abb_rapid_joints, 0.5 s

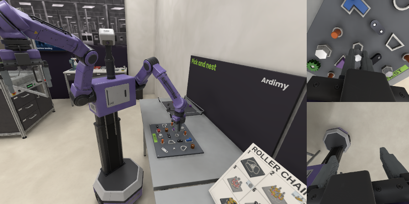R joints 157 -14 -72 77 78 -136 -11, 349 -472 1369, 0 0 -100, 0 -100 0, 94. L joints 137 -12 -6 97 33 -49 -4, 526 223 943, 0 0 -100, -10 -99 0, 16. Torso joints 778. Base. Camera 996 -501 1515, -65 65 -39, 70 71 1
T_ROB_R: MoveAbsJ [157.4,-14.1,-71.6,77.0,78.3,-136.1,-10.5], vmax, fine, tool0;
T_ROB_R: g_MoveTo 94.0;
T_ROB_L: MoveAbsJ [137.2,-12.3,-5.9,97.0,32.7,-49.1,-3.9], vmax, fine, tool0;
T_ROB_L: g_MoveTo 16.1;
Set_torso [777.5];
Set_base [0.0,0.0,0.0];

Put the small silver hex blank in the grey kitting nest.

T_ROB_L: MoveAbsJ [133.9,-12.1,-5.9,96.1,32.2,-46.3,-4.9], vmax, fine, tool0;
T_ROB_L: g_MoveTo 0.0;
Set_base [0.1,-0.1,0.0];
